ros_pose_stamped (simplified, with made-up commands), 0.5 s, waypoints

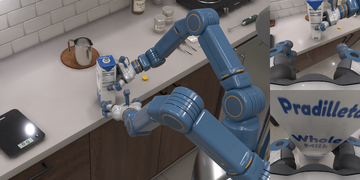R 527 -450 1025, 86 33 -39, 36 -93 0, 61, tips 0 -41 115, 15 42 117, -15 42 117. L 465 -241 1084, 34 -85 -39, -93 -37 0, 100, tips 0 62 116, 15 -61 117, -15 -60 118. Camera 396 1005 2240, 1 -76 -65, -100 -5 4
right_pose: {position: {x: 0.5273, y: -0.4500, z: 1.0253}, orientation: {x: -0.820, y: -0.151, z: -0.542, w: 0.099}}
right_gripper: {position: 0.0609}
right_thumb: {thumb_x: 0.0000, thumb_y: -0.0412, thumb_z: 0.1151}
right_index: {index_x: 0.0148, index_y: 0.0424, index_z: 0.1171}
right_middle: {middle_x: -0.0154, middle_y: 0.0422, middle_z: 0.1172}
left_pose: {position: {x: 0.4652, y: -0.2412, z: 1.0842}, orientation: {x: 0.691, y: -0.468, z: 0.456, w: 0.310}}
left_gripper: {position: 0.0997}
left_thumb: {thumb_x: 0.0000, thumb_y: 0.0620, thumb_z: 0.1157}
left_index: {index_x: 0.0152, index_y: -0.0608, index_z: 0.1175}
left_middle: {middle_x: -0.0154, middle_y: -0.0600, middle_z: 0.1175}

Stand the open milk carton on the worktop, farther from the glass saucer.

right_pose: {position: {x: 0.5496, y: -0.4444, z: 1.0401}, orientation: {x: -0.820, y: -0.152, z: -0.543, w: 0.099}}
right_gripper: {position: 0.0458}
right_thumb: {thumb_x: 0.0000, thumb_y: -0.0272, thumb_z: 0.1121}
right_index: {index_x: 0.0150, index_y: 0.0303, index_z: 0.1151}
right_middle: {middle_x: -0.0152, middle_y: 0.0302, middle_z: 0.1151}
left_pose: {position: {x: 0.4650, y: -0.2412, z: 1.0843}, orientation: {x: 0.691, y: -0.468, z: 0.457, w: 0.310}}
left_thumb: {thumb_x: 0.0000, thumb_y: 0.0626, thumb_z: 0.1158}
left_index: {index_x: 0.0148, index_y: -0.0600, index_z: 0.1172}
left_middle: {middle_x: -0.0155, middle_y: -0.0604, middle_z: 0.1174}
